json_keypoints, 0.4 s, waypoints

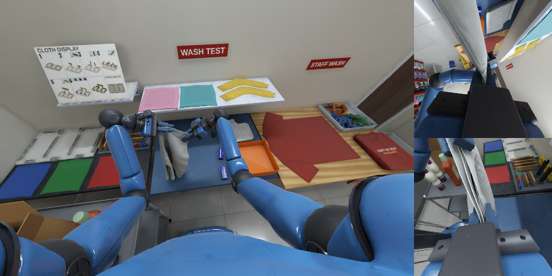R 564 64 1180, -12 84 -53, 99 13 0, 15. L 545 115 1282, 26 -76 -60, 87 -9 49, 9. Base. Head -6 52. Camera 106 -8 1752, 61 -7 -79, -11 -99 0
{"right": {"points": [577.6, -37.1, 1243.5, 546.5, 61.3, 1179.9, 581.1, 66.0, 1179.9]}, "left": {"points": [514.6, 206.6, 1353.9, 558.0, 114.2, 1289.2, 532.6, 116.8, 1275.0]}, "base": [0.0, 0.0, 0.000], "head": [-0.106, 0.906]}

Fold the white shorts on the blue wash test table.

{"right": {"points": [580.2, -48.1, 1230.6, 549.5, 51.0, 1167.8, 583.9, 55.7, 1168.0]}, "left": {"points": [514.2, 205.9, 1355.4, 555.4, 113.8, 1289.2, 533.4, 116.1, 1277.0]}, "base": [0.3, 0.2, -0.001], "head": [-0.105, 0.908]}
